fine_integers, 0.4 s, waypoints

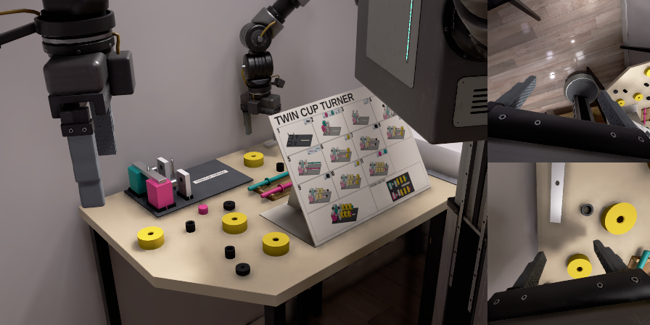R 254 -639 70, -4 -4 -100, -77 64 0, 84. L 560 332 439, 0 0 -100, 0 -100 0, 110. Camera 466 846 668, -9 -90 -42, -99 12 -4
25406,-63904,7035,13150,-27947,330,8408,56041,33244,43902,31409,0,-10,11000

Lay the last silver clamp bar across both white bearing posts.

17581,-69793,4496,8864,-30107,-33,8408,56059,33256,43889,31412,2,-7,11000
